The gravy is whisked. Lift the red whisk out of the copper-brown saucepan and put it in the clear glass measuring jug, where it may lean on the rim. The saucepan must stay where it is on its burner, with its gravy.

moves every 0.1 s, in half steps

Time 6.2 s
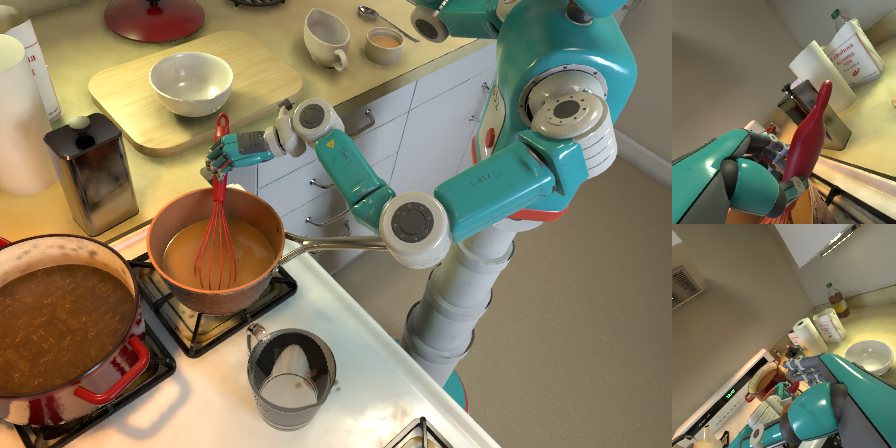C549 R525590440481505402403517519064t510492581i514569582m503570583r492570580l481569568e564631493 L475648399455589510586540530014t511481581i516457583m503458582r492463579l482460572e541630359

L492438498508488502500
L490422491512482503500
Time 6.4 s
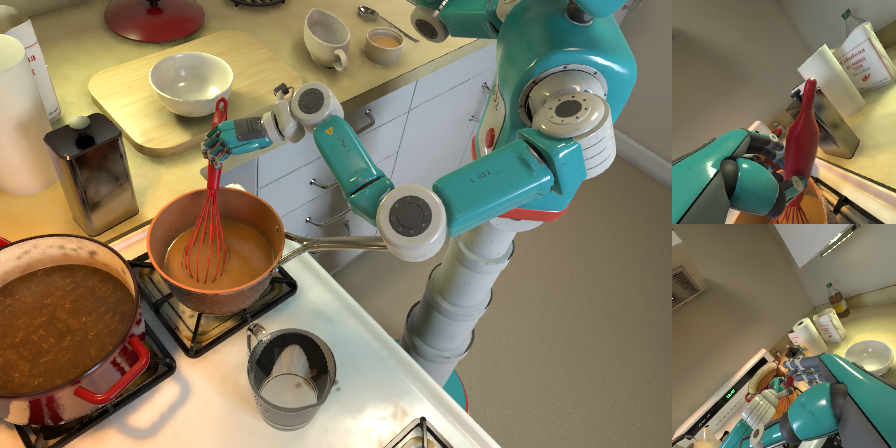C549 R525590440481505402403517519064t510492581i514569582m503570583r492570580l481569568e564631493 L474640398454588511584540536013t511480581i516456583m503458582r492465578l482460572e539628359

L490410483514478502500
L494406474514476502500
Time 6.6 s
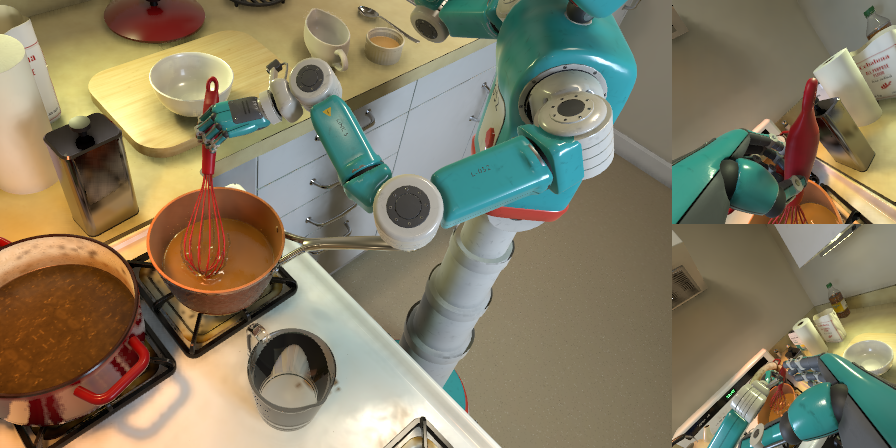C549 R525590440481505402403517519064t510492581i514569582m503570583r492570580l481569568e564631493 L472631396453587512581538545013t510480581i516457583m503458582r492465578l482460572e537625361

L499408465514476504500e484456500
L506412452515476504500t504471483i497521490r500500501
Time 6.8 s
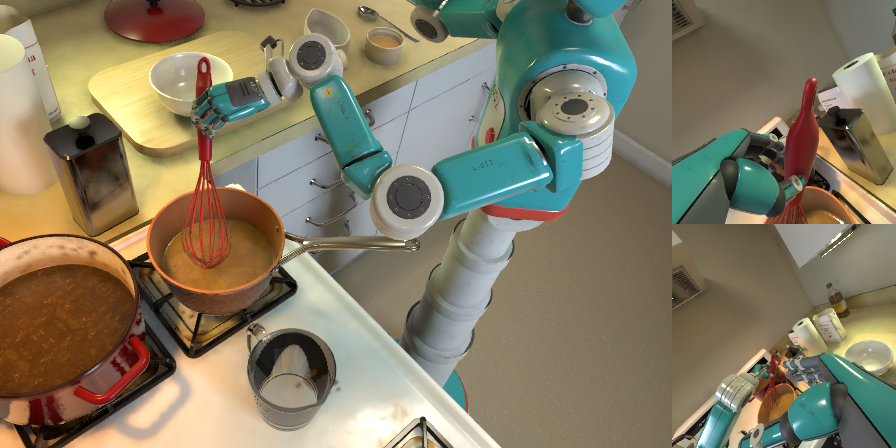C549 R525590440481505402403517519064t510492581i514569582m503570583r492570580l481569568e564631493 L472621393450586512576537554013t510480581i516457583m503458582r492465578l482460572e536621361

L511418441515476504500
L518430432514476502500
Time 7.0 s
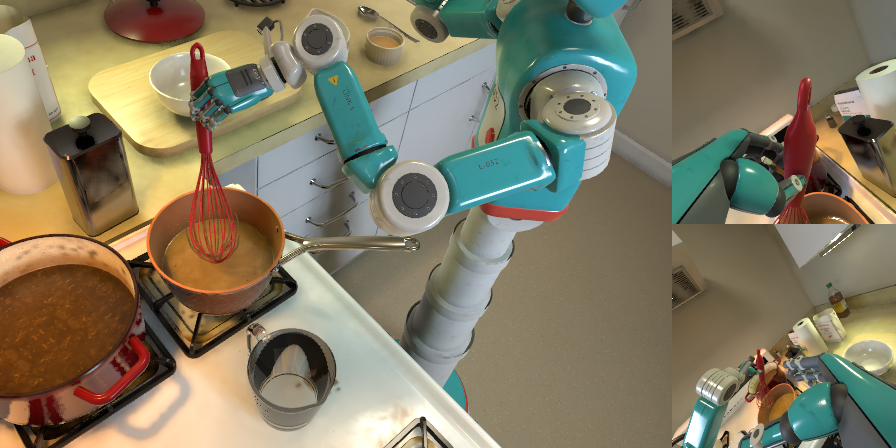C549 R525590440481505402403517519064t510492581i514569582m503570583r492570580l481569568e564631493 L473613386448585512570534562013t510479581i514456583m503458582r492465579l482460572e535617359

L522440423514476502500
L526450418515476504500
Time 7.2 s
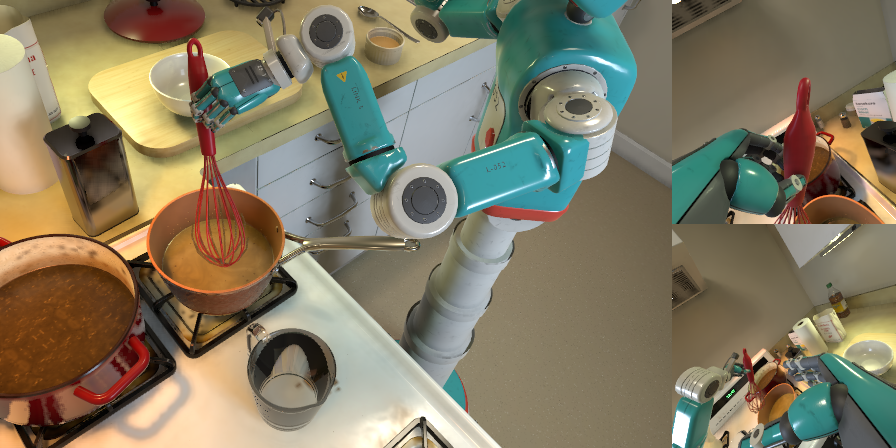C549 R525590440481505402403517519064t510492581i514569582m503570583r492570580l481569568e564631493 L475607378447584512564531570013t510479581i514456583m503458582r492465579l482460572e536614355

L529462413515476504500
L532472409514474502500
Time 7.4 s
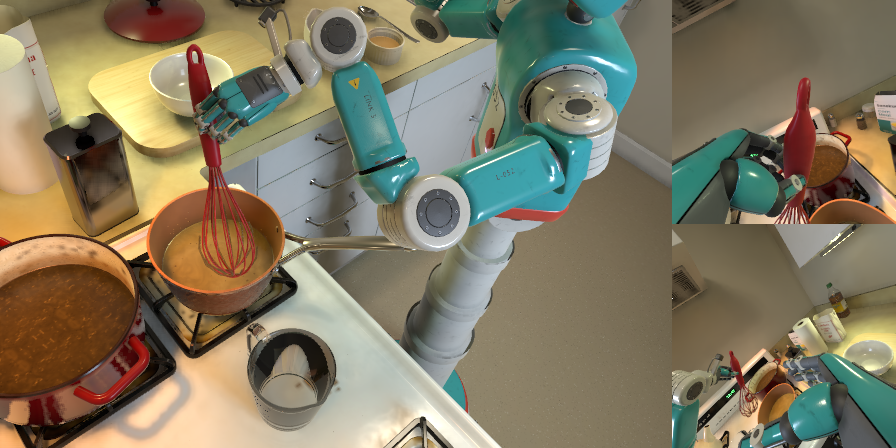C549 R525590440481505402403517519064t510492581i514569582m503570583r492570580l481569568e564631493 L478603368445582512558527577013t510479581i514456583m503458582r492465579l482460572e538613351

L534482410514476502500e529492454
L536492410514476504500m500510496r500501499
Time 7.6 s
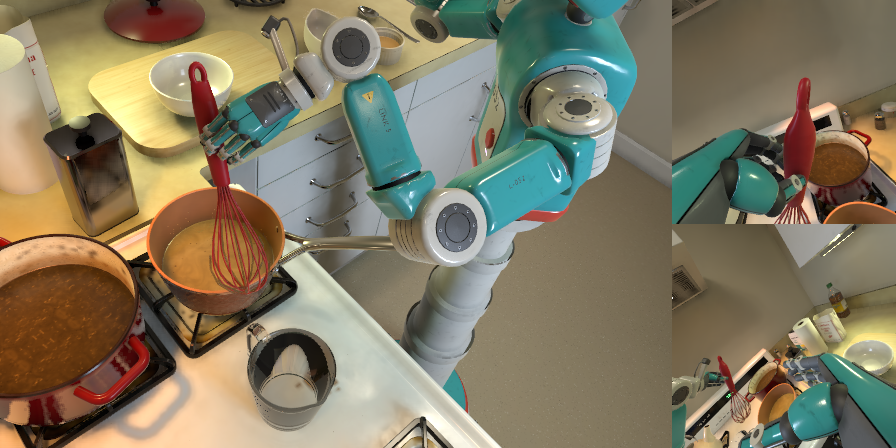C549 R525590440481505402403517519064t510492581i514569582m503570583r492570580l481569568e564631493 L481602359443581511550524583013t510479581i514456583m503458582r492465579l482460572e541612346

L536500410514476504500
L532510419514478502500
